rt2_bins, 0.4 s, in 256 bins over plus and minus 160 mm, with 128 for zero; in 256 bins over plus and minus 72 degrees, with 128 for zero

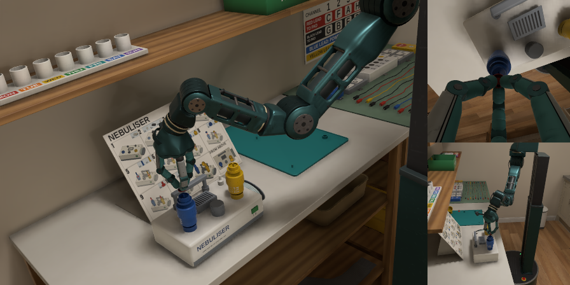R 253 523 221, 0 0 -100, -67 -75 0, 5, tips 0 -12 152, 9 5 153, -9 5 152. Base. Camera -641 886 827, 78 -41 -47, -52 -84 -13

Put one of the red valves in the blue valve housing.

0 128 128 118 127 126 128 255 128 128 128 128 128 128 128 128 128 128 128 128
